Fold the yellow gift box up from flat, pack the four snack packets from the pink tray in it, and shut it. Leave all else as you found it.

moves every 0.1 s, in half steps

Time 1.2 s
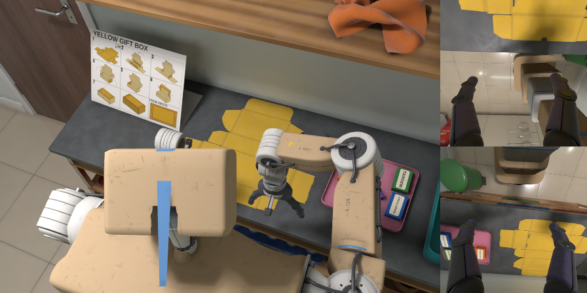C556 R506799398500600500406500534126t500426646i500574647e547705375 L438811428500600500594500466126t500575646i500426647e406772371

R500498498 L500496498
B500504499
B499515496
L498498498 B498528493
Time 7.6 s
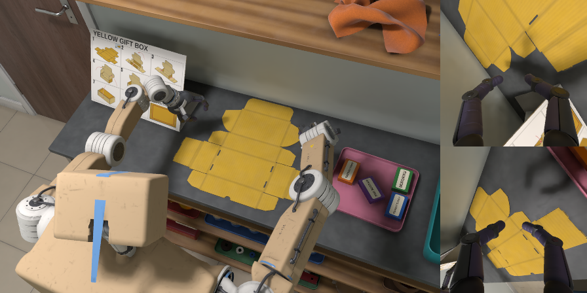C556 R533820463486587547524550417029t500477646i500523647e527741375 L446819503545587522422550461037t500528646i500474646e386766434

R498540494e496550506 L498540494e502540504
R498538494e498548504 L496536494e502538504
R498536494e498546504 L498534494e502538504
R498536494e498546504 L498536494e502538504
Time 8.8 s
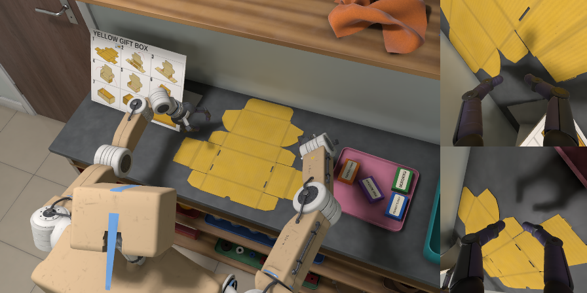C556 R533833463485587547524550417029t500477646i500523647e529756375 L445833503545587522422550461037t500528646i500474646e386783435

hold
Le496480508
Le492468514
Le494464514
R498506494 L496504494e496474510
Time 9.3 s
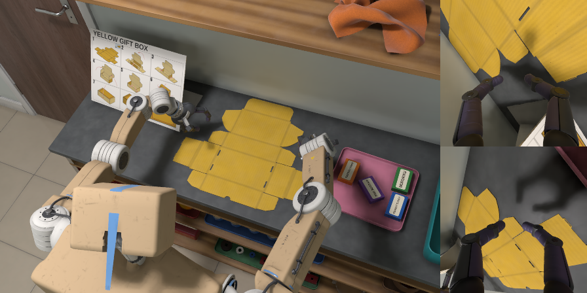C556 R533833463485587547524550417029t500477646i500523647e529756375 L445833503545587522422550461037t500528646i500474646e385780437

R496526492 L496524490e496496502
R496542490502500498500 L496542488e500514496
R496542490 L496540488
R494532484 L494530482500502500500
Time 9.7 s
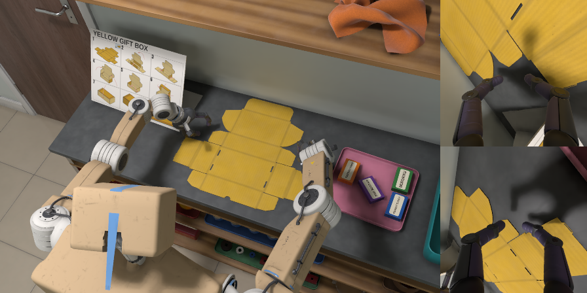C556 R533841463486587548525550417029t500477646i500523647e530760375 L445840502545587522422550461038t500528646i500474646e384781436

R488518470500496500500 L488518470500506500500
R482508456500490500500 L482508456500510498500
R478500448500486500500 L478502444500514500500
R474500444500484502500 L476500440500516500500
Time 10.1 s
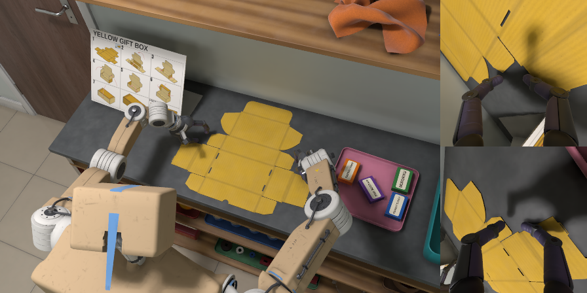C556 R529844455484587547530550419027t500477646i500521646e537758370 L442843495546586520420550467035t500525645i500474646e380790434

R474500442500484502500i500503501 L476500440498518500500t500504501
R476498444500484500500 L476498444498518500500e474516496
R478498450500484500500i500505502 L480496452500516500500t500505501e452494512
R478498454498484502500 L478500452498516500500t500505501e434482520
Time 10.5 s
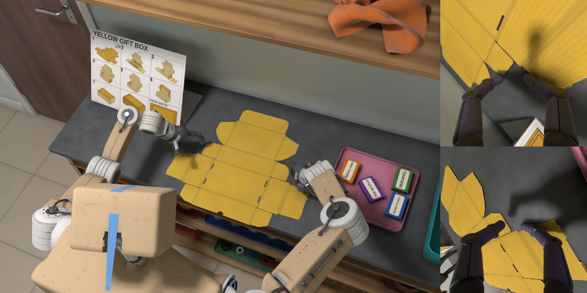C556 R524843444478586546539550423027t500477646i500521646e544755363 L438842484548586516417550477036t500526646i500474646e373795433

R478500454498486502500i500505501 L478502448496516500500t500504501e436480518
R480500454500486500500i500505501 L478502448496516500500e446486510
R482500456500486500500 L480500452496514500500t500506501e458492504
R484500462498488500500i500505501 L482500458498514500500t500506502e468496502
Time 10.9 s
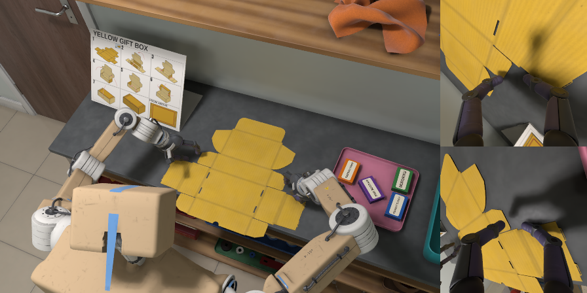C556 R520843435474586543546551427028t500477646i500521646e548753358 L434843474549587510415550485035t500526645i500474646e361793435

R484500466498490500500i500506501 L484500462498512500500e472496500
R486500466500490502500e512508484 L484500464498512500500t500506502e472494500
R494478472500492504500i500506501e518508474 L488480480504510502500t500507502e482480508
R504448476500496510500 L494452504512506508500e492452522
